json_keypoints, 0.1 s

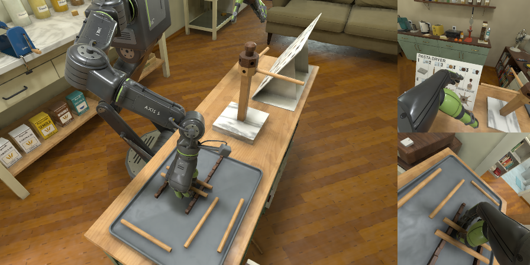R 422 -561 847, 4 24 -97, -20 -95 -25, 9, tips 15 30 124, 23 54 125, 6 54 124, -10 40 64, -21 39 58. L 465 53 1141, 21 -62 -76, -95 -31 -1, 96, tips 15 12 123, 21 -106 124, 4 -106 125, -13 -107 122, -28 -104 102. Base. Camera 589 -935 1486, -24 67 -70, 95 30 -3
{"right": {"points": [417.3, -590.1, 962.8, 424.9, -546.9, 850.1, 419.1, -574.5, 842.9], "thumb": [15.0, 30.0, 124.2], "index": [23.4, 53.9, 124.7], "middle": [6.0, 54.2, 124.5], "ring": [-9.6, 40.0, 64.3], "little": [-21.0, 39.4, 58.1]}, "left": {"points": [440.1, 127.1, 1232.1, 409.7, 35.3, 1140.4, 520.0, 71.2, 1141.1], "thumb": [15.0, 12.0, 123.1], "index": [21.1, -105.7, 124.2], "middle": [4.0, -106.2, 125.3], "ring": [-12.6, -106.9, 121.5], "little": [-28.2, -104.4, 102.2]}, "base": [0.0, 0.0, 0.000]}

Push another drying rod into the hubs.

{"right": {"points": [417.0, -590.7, 963.1, 423.8, -551.9, 849.3, 419.8, -570.9, 844.3], "thumb": [15.0, 37.2, 123.5], "index": [23.4, 50.5, 124.9], "middle": [6.0, 50.9, 124.0], "ring": [-9.6, 40.0, 61.3], "little": [-20.4, 39.4, 56.2]}, "left": {"points": [440.1, 126.9, 1232.1, 409.7, 35.1, 1140.5, 519.9, 71.1, 1141.1]}}
